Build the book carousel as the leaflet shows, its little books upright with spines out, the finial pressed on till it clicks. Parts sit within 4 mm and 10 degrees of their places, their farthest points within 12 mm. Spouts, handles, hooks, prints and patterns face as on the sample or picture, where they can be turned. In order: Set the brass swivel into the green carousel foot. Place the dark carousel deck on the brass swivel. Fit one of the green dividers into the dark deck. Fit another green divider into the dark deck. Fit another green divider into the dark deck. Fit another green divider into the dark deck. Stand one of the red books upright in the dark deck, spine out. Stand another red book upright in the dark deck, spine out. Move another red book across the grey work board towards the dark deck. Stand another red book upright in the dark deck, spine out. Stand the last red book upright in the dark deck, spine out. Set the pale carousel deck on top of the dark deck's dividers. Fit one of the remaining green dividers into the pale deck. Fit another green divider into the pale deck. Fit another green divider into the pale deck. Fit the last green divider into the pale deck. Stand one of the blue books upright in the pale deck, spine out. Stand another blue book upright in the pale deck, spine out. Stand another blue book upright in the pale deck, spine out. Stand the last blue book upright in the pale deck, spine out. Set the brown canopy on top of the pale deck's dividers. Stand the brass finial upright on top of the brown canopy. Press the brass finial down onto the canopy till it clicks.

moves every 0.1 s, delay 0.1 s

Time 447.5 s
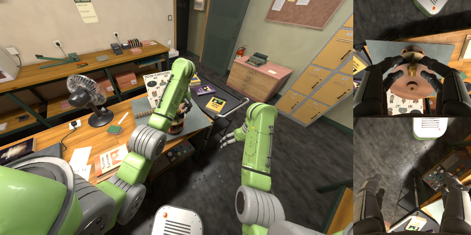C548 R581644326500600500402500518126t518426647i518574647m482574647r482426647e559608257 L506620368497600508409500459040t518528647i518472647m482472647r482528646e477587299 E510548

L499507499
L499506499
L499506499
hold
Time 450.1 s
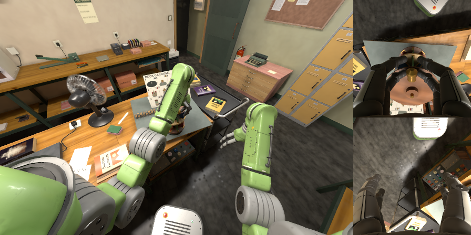C548 R581644326500600500402500518126t518426647i518574647m482574647r482426647e559608257 L506623368497600508409501459020t518518647i518482647m482481648r482519648e477590298 E510548

hold
Lm500504499
Lt500498499i500502499m500506498r500494498
Lt500499500i500502500m500504499r500496499
Li500501500m500505499r500495499
Lr500495498
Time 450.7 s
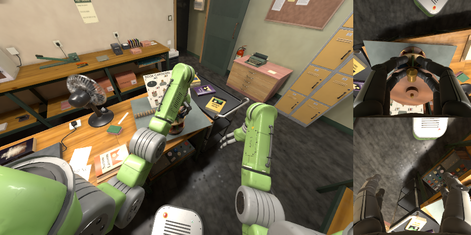C548 R581644326500600500402500518126t518426647i518574647m482574647r482426647e559608257 L506623368497600508409501459016t518516647i518484646m482481647r482519647e477590298 E510548

Lm500506498r500494498
Lm500507498
Lr500493498
Lm500508498
L499498499r500492498
L499495500m500509497
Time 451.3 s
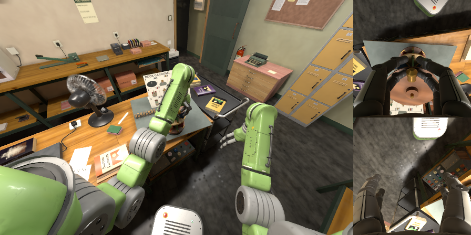C548 R581644326500600500402500518126t518426647i518574647m482574647r482426647e559608257 L506623368497600508409501459016t518516647i518484646m482481647r482519647e477590298 E510548

L497491503r500491497
L495488507m500510497
L493487509r500490497
L493487509m500511497r500489497
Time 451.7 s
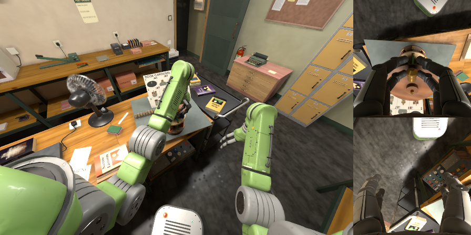C548 R581644326500600500402500518126t518426647i518574647m482574647r482426647e559608257 L505621370497600507409501459016t518516647i518484646m482482647r482519647e477587300 E510548

L495491506
L498495502m500512496r500488496
L499498499
hold
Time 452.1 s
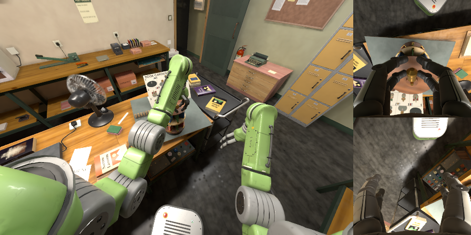C548 R581644326500600500402500518126t518426647i518574647m482574647r482426647e559608256 L504617373497600507409501459016t518516647i518484646m482482648r482518648e477584302 E510548

Lm500513495r500487495
hold
Lm500514495r500486495
L498498499500504501500
L497497499500511501500m500515494r500485495
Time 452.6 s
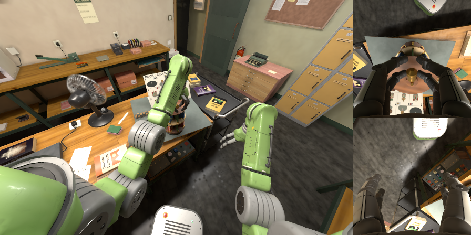C548 R581644326500600500402500518126t518426647i518574647m482574647r482426647e559608256 L504617373497600508409500459016t518516647i518484646m482482647r482518647e477584302 E510548

L496496500500518502500r500485494
L495495500499522502500
L494495500499525502500m500516494r500484494
L493495501499528502500
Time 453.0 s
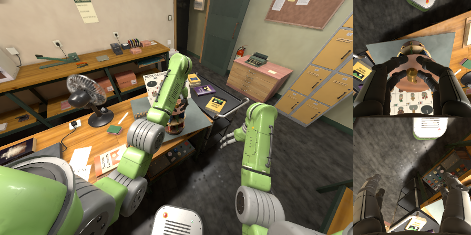C548 R581644326500600500402500518126t518426647i518574647m482574647r482426647e559608256 L502616373497600507401498485016t518516647i518484646m482482647r482518647e476581302 E510548

L494495501499530502500m500516493e498498503
L493495502500531502500m500517493r500483493e499500504
L493496503500533503500e499500503
L493495504501535504500r500482493e499501503
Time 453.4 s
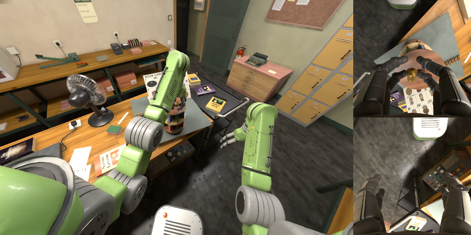C548 R581643326500600500402500518126t518426647i518574647m482574647r482426647e559607256 L500614375497600508403495524016t518516647i518484646m482482647r482518647e475579303 E510548

L493496504502536506500m500518493e500501499
L494496504505537508500e501505497
L495495504506538510500r500481493e502508494
L495496504507538512500m500519492r500481492e502506491
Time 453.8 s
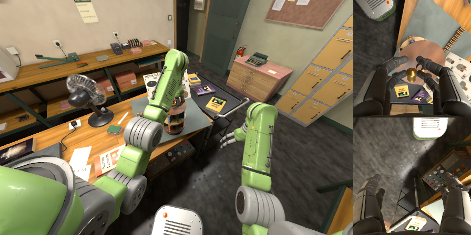C548 R581643326500600500402500518126t518426647i518574647m482574647r482426647e559607256 L497612377493599515434484574016t518516647i518484646m482482647r482518647e475581301 E510548

Re500499502 L496495505507538514500e503508492
L497496505507537515500r500480492e503512492
L498496506507536517500m500520492e504513491
Re501500502 L499496506507535519500e504515490
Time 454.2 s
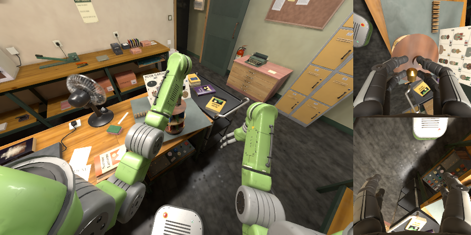C548 R581643326500600500402500518126t518426647i518574647m482574647r482426647e559607257 L495611381485594531488467594016t518516647i518484646m482482647r482518647e476585297 E510548

L499495505507533521500r500479492e505516490
Re500500502 L500496504507531523500m500521491r500479491e505519489
L501496504507529524500e505521489
Re500500502 L502496503506526524500m500522491e504521489
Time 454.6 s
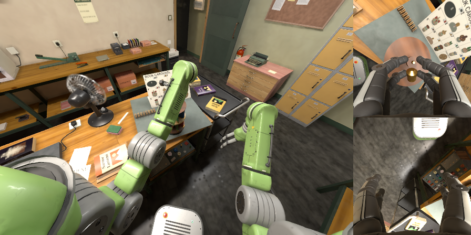C548 R581643326500600500402500518126t518426647i518574647m482574647r482426647e559607257 L495609384477585547537463585016t518516647i518484646m482482647r482518647e477591293 E510548

L501497502506524525500r500478491
L501498502507521525500
L502499501507518524500
L502499501507515523500m500523490r500477490
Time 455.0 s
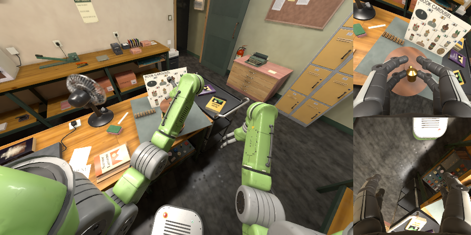C548 R581643326500600500402500518126t518426647i518574647m482574647r482426647e559607257 L496608386467568566578480559016t518516647i518484646m482482647r482518647e478600286 E510548

L501500501508512521500
L501501500510508517500m500524490
L500502500511504513500r500476490
L499502499513501509500
